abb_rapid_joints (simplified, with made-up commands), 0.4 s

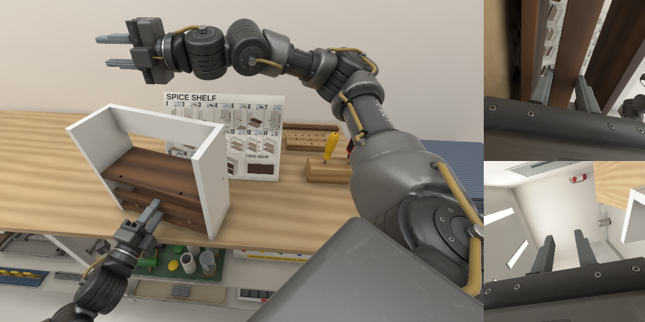R joints 99 48 -78 112 -21 -19 14, 646 -121 447, 73 68 -2, -1 -1 -100, 32. L joints 56 24 -106 105 40 -16 -41, 524 -73 79, 56 -82 6, -4 5 100, 35. Torso joints 716. Base. Head -38 42. Camera 116 -52 559, 58 -46 -67, -62 -79 0
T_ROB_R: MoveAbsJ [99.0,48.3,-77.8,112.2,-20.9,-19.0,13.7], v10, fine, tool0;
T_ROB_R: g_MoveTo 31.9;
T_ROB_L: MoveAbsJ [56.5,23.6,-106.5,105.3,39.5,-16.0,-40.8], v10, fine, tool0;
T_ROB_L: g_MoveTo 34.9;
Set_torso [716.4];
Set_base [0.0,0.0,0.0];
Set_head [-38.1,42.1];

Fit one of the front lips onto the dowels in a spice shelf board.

T_ROB_R: MoveAbsJ [99.0,48.3,-77.8,112.3,-20.9,-19.0,13.7], v10, fine, tool0;
T_ROB_L: MoveAbsJ [55.8,23.4,-106.5,104.7,39.8,-15.4,-41.1], v20, fine, tool0;
T_ROB_L: g_MoveTo 0.1;
Set_head [-38.0,42.1];
